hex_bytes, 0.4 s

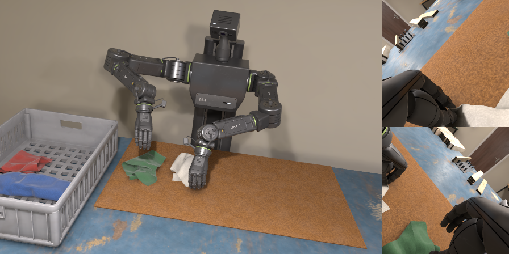R -98 679 1302, 1 100 -4, 14 -4 -99, 38, tips 13 14 105, 17 64 105, 3 64 106, -10 65 102, -23 67 92. L 88 793 1217, 0 100 0, 26 0 97, 0, tips 12 -31 105, 18 -42 105, 3 -42 107, -11 -38 102, -23 -40 92. Base. Camera 807, 4 41 91, 99 -10 0

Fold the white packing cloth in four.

8008008008008008008778008008008008008008008008008008008008008008007F881F7FF800800800FFF800800800800800800800800800800800800800800800800800800
